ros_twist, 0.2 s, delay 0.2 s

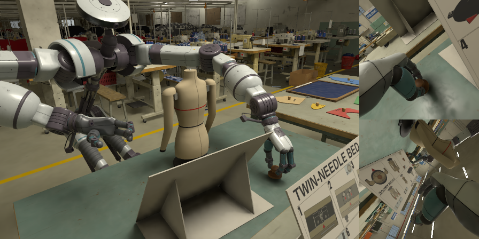R 601 -422 264, 91 -42 3, 42 91 0, 71, tips 22 12 153, 30 103 154, 6 103 154. L 999 6 50, 0 -1 -100, -87 49 0, 23, tips 21 -34 153, 30 -79 155, 6 -77 154. Base. Camera 1141 -865 593, -52 77 -38, 84 54 -3

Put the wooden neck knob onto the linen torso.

right_twist: {linear: {x: 0.000, y: 0.000, z: 0.000}, angular: {x: 0.00, y: 0.00, z: 0.00}}
right_gripper: {position: 0.071}
right_thumb: {thumb_x: 0.000, thumb_y: 0.000, thumb_z: 0.000}
right_index: {index_x: 0.000, index_y: 0.000, index_z: 0.000}
right_middle: {middle_x: 0.000, middle_y: 0.000, middle_z: 0.000}
left_twist: {linear: {x: -0.068, y: -0.014, z: 0.198}, angular: {x: 0.00, y: -0.01, z: 0.58}}
left_gripper: {position: 0.009}
left_thumb: {thumb_x: 0.005, thumb_y: -0.015, thumb_z: -0.005}
left_index: {index_x: 0.000, index_y: 0.011, index_z: -0.005}
left_middle: {middle_x: 0.001, middle_y: 0.005, middle_z: -0.001}
cmd_vel: {linear: {x: 0.000, y: 0.000}, angular: {z: 0.00}}
